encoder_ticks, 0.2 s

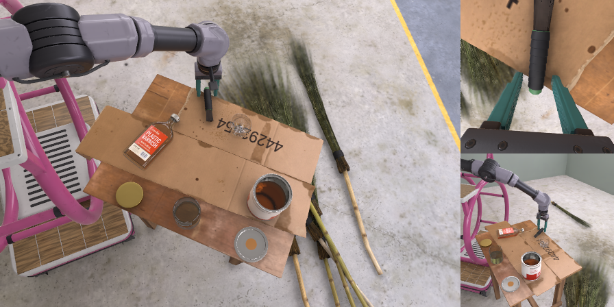R joints -88 89 25 38 -49 67 -75, 147 677 739, 0 0 -100, -29 -96 0, 45. Camera 694 437 1624, -32 24 -92, 39 92 10
1051,3056,2335,2485,1493,2811,1192,45

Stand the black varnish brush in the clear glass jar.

1051,3056,2335,2484,1493,2812,1191,5
